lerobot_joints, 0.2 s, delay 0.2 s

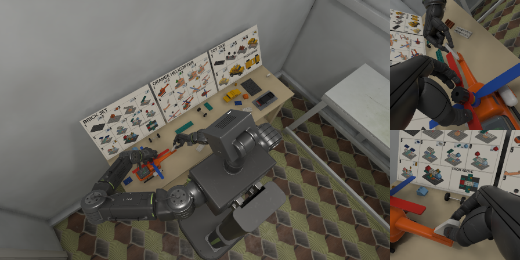R joints 5 25 -44 110 13 -43 64, 418 12 114, 0 64 -77, 100 1 0, 0, tips 13 30 104, 14 46 106, 6 38 52, -9 36 47, -18 35 43. L joints 78 58 -112 108 100 -33 -50, 419 175 149, 3 4 -100, -9 100 4, 44, tips 13 -10 104, 20 -67 106, 5 -66 105, -8 -34 53, -18 -33 48. Torso joints 868. Base. Camera -81 292 1404, 35 -30 -89, -61 -79 2
{"right_j1.pos": 5.0, "right_j2.pos": 24.9, "right_j3.pos": -44.2, "right_j4.pos": 109.5, "right_j5.pos": 13.2, "right_j6.pos": -42.9, "right_j7.pos": 64.3, "right_grip.pos": 0, "right_thumb_x.pos": 12.8, "right_thumb_y.pos": 29.6, "right_thumb_z.pos": 103.8, "right_index_x.pos": 13.8, "right_index_y.pos": 46.3, "right_index_z.pos": 105.6, "right_middle_x.pos": 5.5, "right_middle_y.pos": 37.7, "right_middle_z.pos": 52.4, "right_ring_x.pos": -8.9, "right_ring_y.pos": 35.9, "right_ring_z.pos": 47.1, "right_little_x.pos": -18.5, "right_little_y.pos": 35.3, "right_little_z.pos": 42.5, "left_j1.pos": 77.5, "left_j2.pos": 58.0, "left_j3.pos": -112.0, "left_j4.pos": 107.6, "left_j5.pos": 99.9, "left_j6.pos": -32.6, "left_j7.pos": -49.9, "left_grip.pos": 55, "left_thumb_x.pos": 12.8, "left_thumb_y.pos": -10.0, "left_thumb_z.pos": 104.1, "left_index_x.pos": 19.7, "left_index_y.pos": -66.9, "left_index_z.pos": 105.6, "left_middle_x.pos": 5.4, "left_middle_y.pos": -66.3, "left_middle_z.pos": 104.9, "left_ring_x.pos": -7.8, "left_ring_y.pos": -33.6, "left_ring_z.pos": 53.1, "left_little_x.pos": -17.9, "left_little_y.pos": -32.6, "left_little_z.pos": 47.8, "t1.pos": 867.7, "forward.pos": 0.0, "left.pos": 0.0, "turn_left.pos": 0.0}

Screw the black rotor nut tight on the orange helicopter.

{"right_j1.pos": 5.0, "right_j2.pos": 24.9, "right_j3.pos": -44.3, "right_j4.pos": 109.4, "right_j5.pos": 13.2, "right_j6.pos": -42.9, "right_j7.pos": 64.2, "right_grip.pos": 0, "right_thumb_x.pos": 13.2, "right_thumb_y.pos": 41.1, "right_thumb_z.pos": 99.9, "right_index_x.pos": 15.4, "right_index_y.pos": 35.5, "right_index_z.pos": 101.3, "right_middle_x.pos": 5.5, "right_middle_y.pos": 37.8, "right_middle_z.pos": 52.4, "right_ring_x.pos": -9.1, "right_ring_y.pos": 36.1, "right_ring_z.pos": 47.0, "right_little_x.pos": -18.2, "right_little_y.pos": 35.3, "right_little_z.pos": 42.5, "left_j1.pos": 54.8, "left_j2.pos": 63.3, "left_j3.pos": -91.4, "left_j4.pos": 122.6, "left_j5.pos": 30.4, "left_j6.pos": -41.4, "left_j7.pos": 42.5, "left_grip.pos": 57, "left_thumb_x.pos": 12.5, "left_thumb_y.pos": -10.1, "left_thumb_z.pos": 104.3, "left_index_x.pos": 19.7, "left_index_y.pos": -69.1, "left_index_z.pos": 105.4, "left_middle_x.pos": 5.4, "left_middle_y.pos": -68.5, "left_middle_z.pos": 105.2, "left_ring_x.pos": -7.8, "left_ring_y.pos": -33.6, "left_ring_z.pos": 54.8, "left_little_x.pos": -17.9, "left_little_y.pos": -32.7, "left_little_z.pos": 49.2, "t1.pos": 867.7, "forward.pos": 0.0, "left.pos": 0.0, "turn_left.pos": 0.0}
